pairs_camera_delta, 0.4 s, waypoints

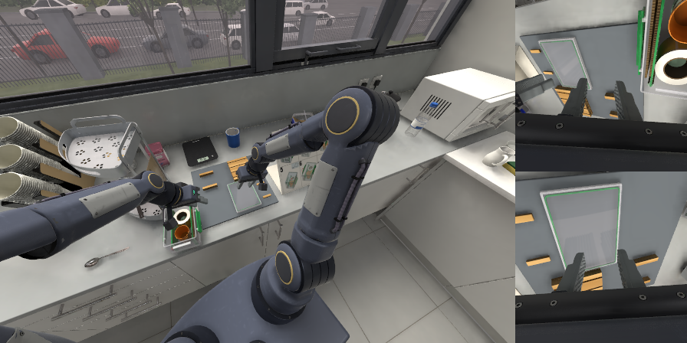R -56 59 740, -36 54 76, -87 11 -49, 42. L -211 112 625, 31 32 90, -93 28 22, 35. Base. Head -35 49. Camera 696, 0 -66 -75

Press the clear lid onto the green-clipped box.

R: position x=+38 y=-22 z=+28 rotation rx=+0.9 ry=-3.3 rz=+1.4 | L: position x=+84 y=-41 z=+102 rotation rx=-1.9 ry=-4.3 rz=-8.5 | base forward=+0 left=+0 turn_left=+0.0
